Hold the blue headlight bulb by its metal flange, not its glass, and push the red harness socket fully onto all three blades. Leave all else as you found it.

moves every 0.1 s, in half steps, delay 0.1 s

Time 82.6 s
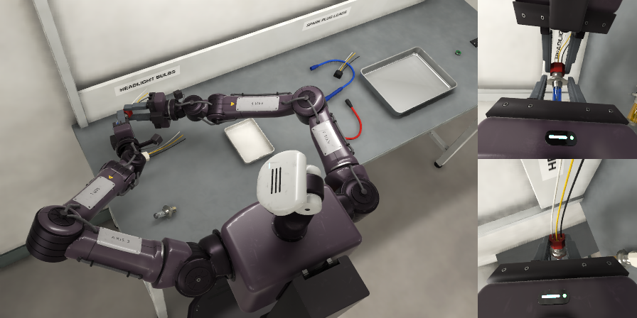C559 R434780452402520499520596479029e571737436 L432779446472527592520595478041e426714323

R500496491501498502500 L506498504
R502496495 L504500500
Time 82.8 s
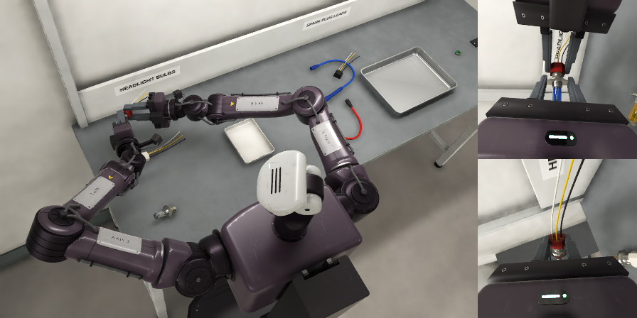C559 R433780452402520499520596480029e571737436 L432779446472527592520595478041e426714323

R502496499501500502500 L504500498
R505496504 L501500497500500500500
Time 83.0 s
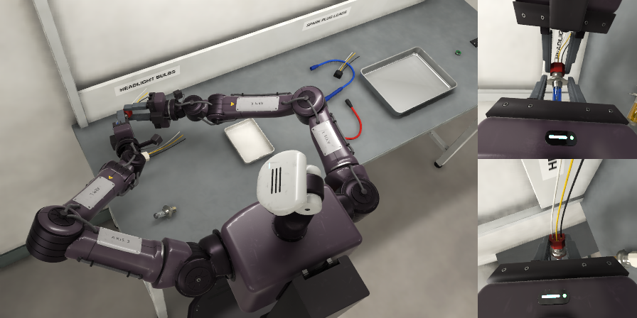C559 R433780452402520499519596480029e571737436 L432779446472527592520595478041e426714323

R506496508500502500500 L502500495
hold
hold
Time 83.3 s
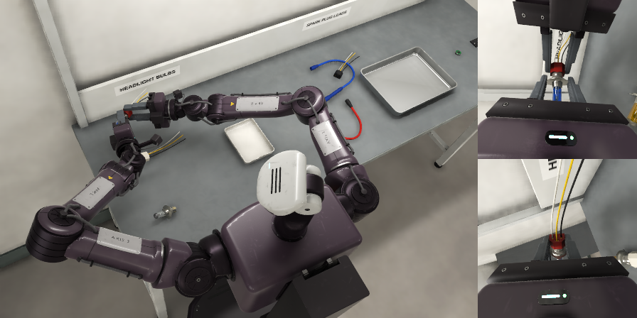C559 R433780452402520499520596480029e571737436 L432779446473527592520595478041e425714323

R505496504501500502527 L501498497
R503496501 L502498499
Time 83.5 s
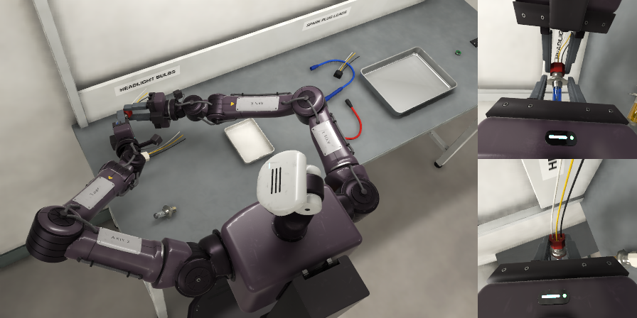C559 R433780452402520499520596480029e571737436 L432779446473527592520595478041e425714323

R502498499 L504500498
R506496499
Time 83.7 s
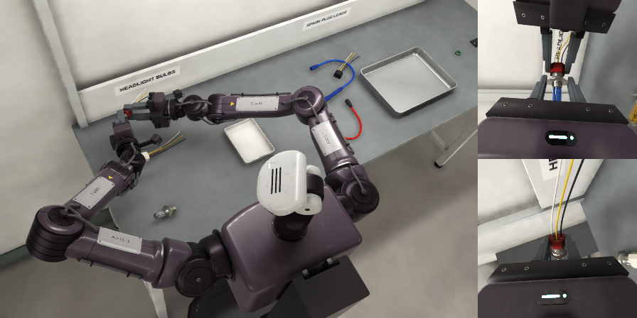C559 R433780452402519499519596480033e571737436 L432779447473527592520595478041e426714323

R527496504
R549492513
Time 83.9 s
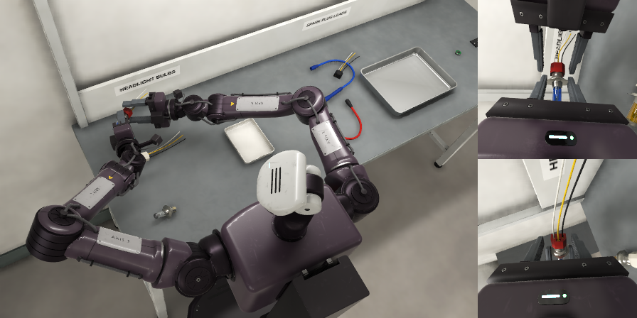C559 R434780452402519499519596480056e571737436 L432779446473527592520595478041e426714323

R566494525
R573498533 L504496500500500500500
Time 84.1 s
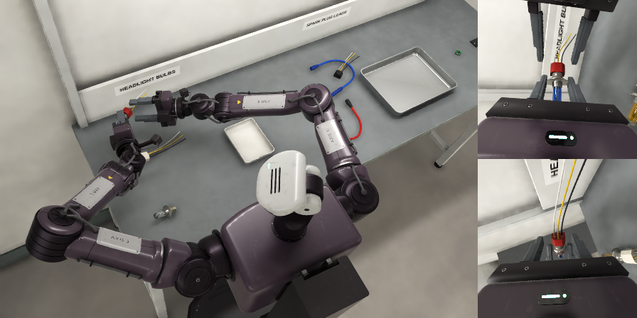C559 R440779454402519500519596480056e576736437 L432779446473527592520595478041e426714323

R563498531 L510498497496500497500
R547498521 L516500496492498493500
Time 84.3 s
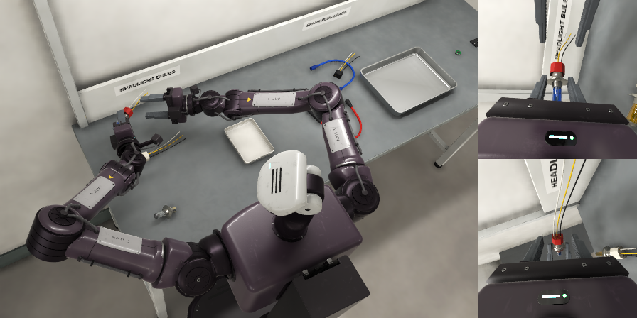C559 R448779458402519500519596480056e583735439 L432779447473528592521595477041e426714323

R525500510 L520502494487498488500
L526502494485498488500
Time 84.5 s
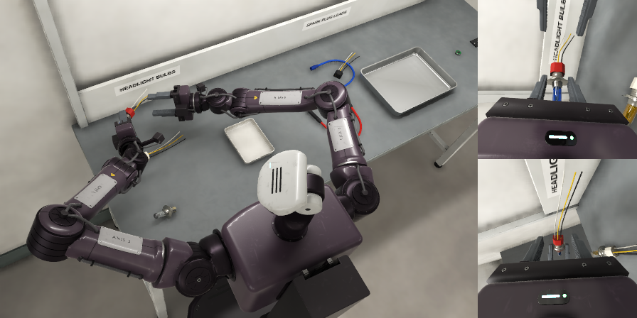C559 R452779460402519500519596480056e587734439 L434780446473532591524593474041e426713323

L532502493483496484500
L537504493479496481500
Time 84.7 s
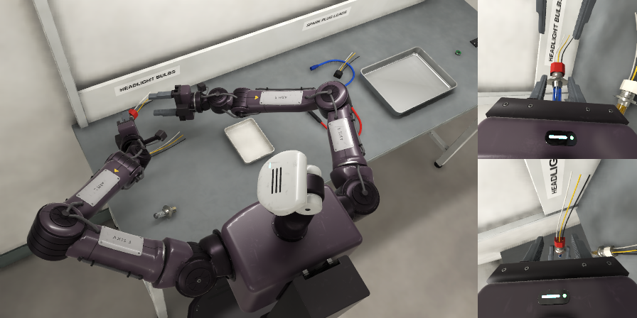C559 R452779461402519499519596480056e588735439 L437780446474539588530590469041e427711323

L538504492477496478500
L540504491478496475500
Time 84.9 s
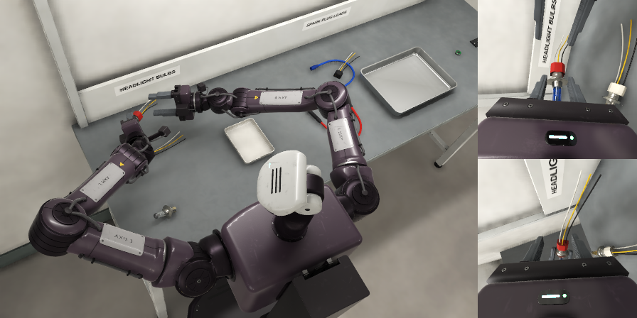C559 R452779461402519499519596480056e588735439 L441781445477548584537585462041e428709325

L542504490478496475500e512488519
L542504490478496475500
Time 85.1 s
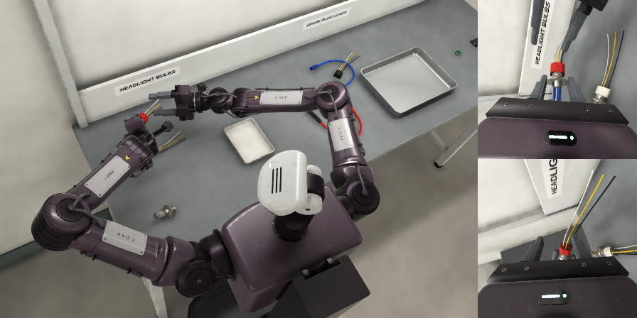C559 R453779461402519499519596480056e588735439 L445782444481557580546577456041e429706326

L539506489480496474500
L539506489481496472500
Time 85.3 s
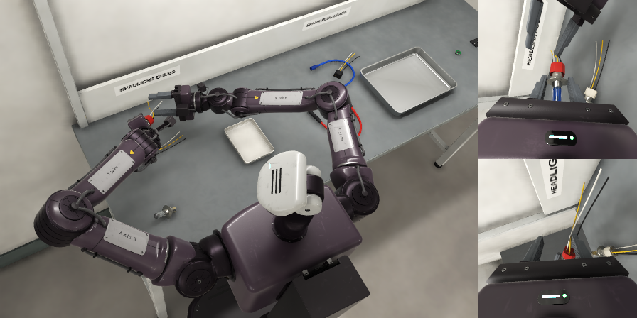C559 R452779461402519499519596480056e588735439 L450782443485565574554568451041e431705328

L539508489481498472500
L539508489483498471500
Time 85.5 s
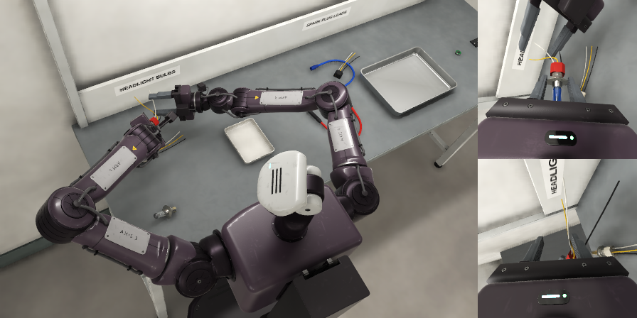C559 R453779461402519499519596480056e588735439 L454783442492572569562558447041e432704329

L537508488485498470500
L534508487485496471500
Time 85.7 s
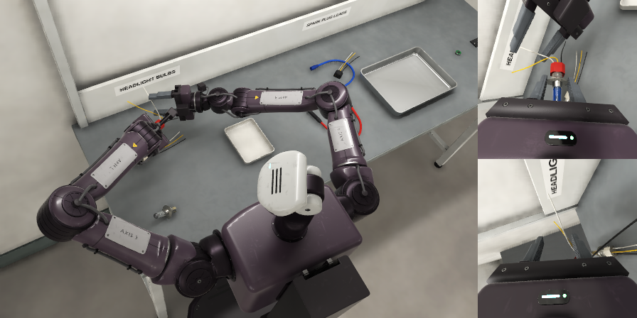C559 R453779461402519499519596480056e588735439 L458784441500577564568547444041e432704330

L534510487487496471500
L534510487489498470500
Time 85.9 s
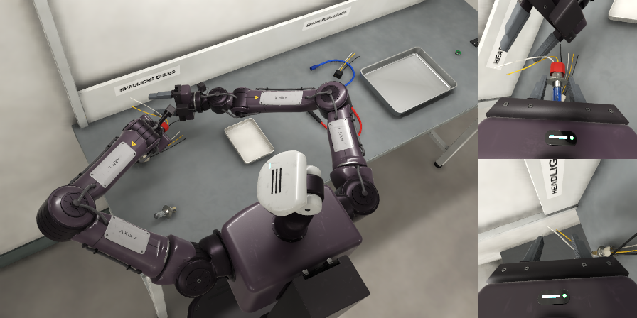C559 R452779461402519499519596480056e588735439 L461786439507580560574536443041e431705330

L531512486489498470500
L529512487491496469500
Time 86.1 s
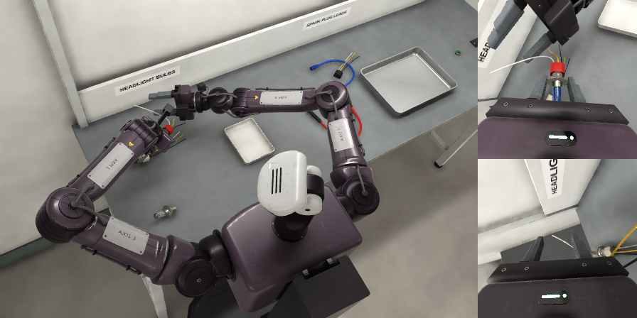C559 R452779461402519499519596480056e588735439 L465787438516581557578524443041e430707330

L529518487492496471500
L531526482494498474500
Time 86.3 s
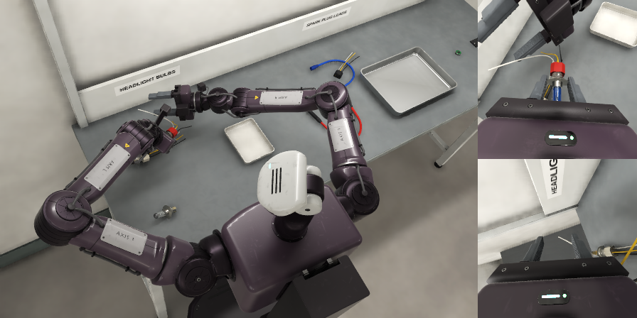C559 R452779461402519499519596480056e588735439 L468789437525580554582512444041e429709330

L528546472496500484500e484536499
L524564468e488526504
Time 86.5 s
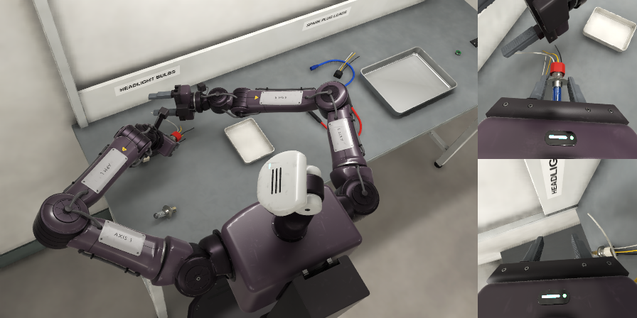C559 R452779461402519499519596480056e588735439 L471793435532579552583504444041e427712329

L513566469e497510508
L503560471e497510508
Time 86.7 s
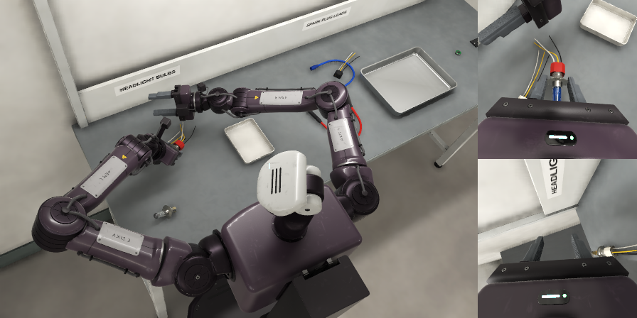C559 R452779461402519499519596480056e588735439 L473801431533579552582503443041e426716329

L498550479e497508508
L495540482e501502511
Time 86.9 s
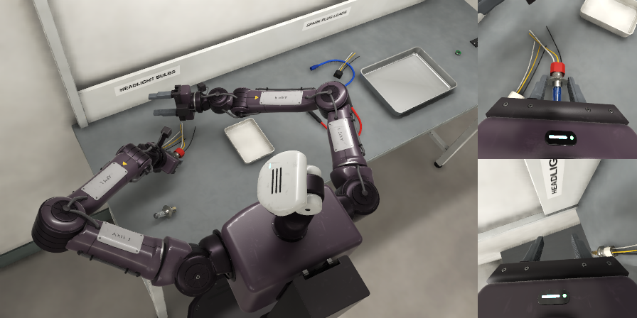C559 R453779461402519499519596480056e588735439 L473807428533579552582503443041e425716329

L495528487e503500510
L498518492
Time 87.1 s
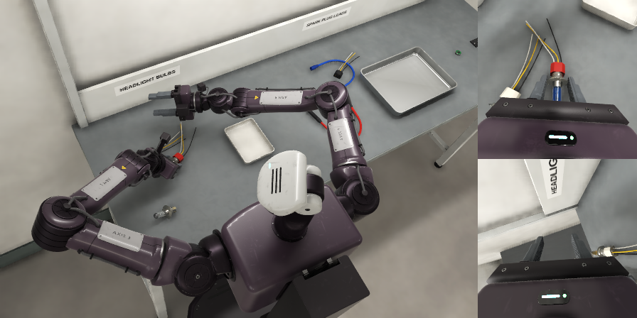C559 R452779461402519499519596480056e588735439 L472811427533579552582503443041e425717330

L500506496
hold
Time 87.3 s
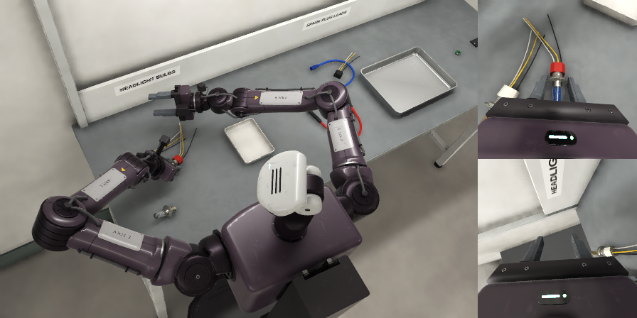C559 R452779461402519499519596480056e588735439 L472813426533579552582503443041e425717330

hold
hold
L504500498500500500523
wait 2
